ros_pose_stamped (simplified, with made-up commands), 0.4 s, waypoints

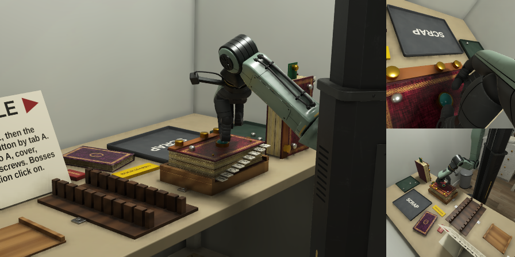R 388 179 102, 0 0 -100, 99 -17 0, 20, tips 23 29 128, 23 83 130, 8 53 89, -13 48 79. Base. Camera -1107 548 535, 95 -18 -26, -19 -98 1
pose: {position: {x: 0.3885, y: 0.1789, z: 0.1025}, orientation: {x: 0.765, y: 0.643, z: 0.000, w: 0.003}}
gripper: {position: 0.0199}
thumb: {thumb_x: 0.0227, thumb_y: 0.0289, thumb_z: 0.1284}
index: {index_x: 0.0227, index_y: 0.0833, index_z: 0.1303}
middle: {middle_x: 0.0081, middle_y: 0.0525, middle_z: 0.0892}
ring: {ring_x: -0.0134, ring_y: 0.0484, ring_z: 0.0793}
base: {forward: 0.0000, left: 0.0000, turn_left: 0.000}

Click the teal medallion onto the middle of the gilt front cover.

pose: {position: {x: 0.3886, y: 0.1798, z: 0.1008}, orientation: {x: 0.765, y: 0.643, z: -0.001, w: 0.003}}
gripper: {position: 0.0119}
thumb: {thumb_x: 0.0217, thumb_y: 0.0329, thumb_z: 0.1286}
index: {index_x: 0.0237, index_y: 0.0750, index_z: 0.1305}
middle: {middle_x: 0.0081, middle_y: 0.0525, middle_z: 0.0893}
ring: {ring_x: -0.0130, ring_y: 0.0482, ring_z: 0.0794}
